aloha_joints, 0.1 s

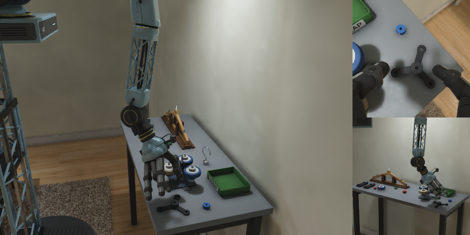R joints 21 82 -8 106 3 -41 102, 610 -333 104, 45 -35 -82, -58 -81 3, 73, tips 0 -49 176, 30 124 158, 0 47 178, -30 123 158. Torso joints 889. Camera 448 -1281 743, 17 91 -38, 98 -18 1
[0.365, 1.424, -0.140, 1.849, 0.058, -0.710, 1.781, 0.48, 0.000, -0.049, 0.176, 0.030, 0.124, 0.158, 0.000, 0.047, 0.178, -0.030, 0.123, 0.158, 0.889]

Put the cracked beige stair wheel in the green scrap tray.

[0.352, 1.380, -0.138, 1.945, -0.103, -0.804, 1.728, 0.62, 0.000, -0.062, 0.176, 0.030, 0.124, 0.158, 0.000, 0.059, 0.178, -0.030, 0.124, 0.158, 0.887]
